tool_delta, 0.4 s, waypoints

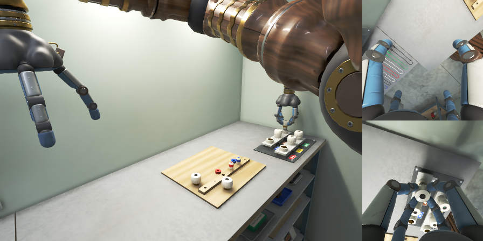R 639 396 1136, 0 100 0, 20 0 -98, 37, tips 0 -29 178, 29 0 178, 0 28 179, -28 -1 178. L -302 110 377, 0 100 0, 76 0 65, 195, tips 0 110 179, 110 0 179, 0 -110 179, -110 0 179. Base. Camera 501, -2 30 95, 100 5 0

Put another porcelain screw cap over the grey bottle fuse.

R500501507500500500485t500512494i483500492m500483492r515499493 L500500500500500500500 B500500500
